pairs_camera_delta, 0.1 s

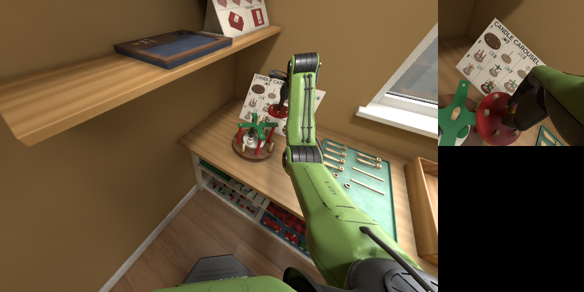R 277 -185 654, 0 68 73, 37 -68 63, 5, tips 15 33 125, 15 60 126, 7 44 65, -10 42 58. Base. Camera 642, 0 -68 -73

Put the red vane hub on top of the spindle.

position x=+0 y=+0 z=-1 rotation rx=+0.1 ry=-0.1 rz=+0.0 grip=-5 thumb thumb_x=+0 thumb_y=+9 thumb_z=-2 index index_x=+1 index_y=-9 index_z=-3 middle middle_x=+0 middle_y=+0 middle_z=+0 ring ring_x=+0 ring_y=-1 ring_z=+0
